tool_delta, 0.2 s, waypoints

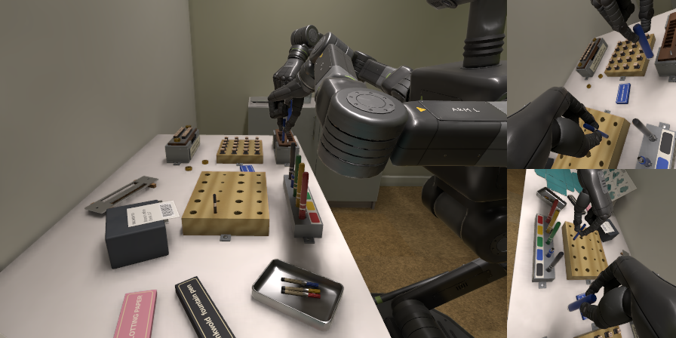R 120 161 935, 0 100 0, -57 0 -82, 2, tips 15 35 124, 16 59 126, 6 45 63, -10 43 56, -22 42 51. L 84 193 755, -8 99 7, 74 11 -67, 0, tips 15 -38 124, 17 -55 126, 7 -45 63, -10 -42 56, -22 -42 51. Base. Camera 402, 0 39 92, 100 -1 0

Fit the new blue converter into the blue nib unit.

R500500501499500501498t501511497i502489497m500500500r500500500l500500500 L515530515499501501500t502490497i501511495m500501501r500501501l501501501 B500499500
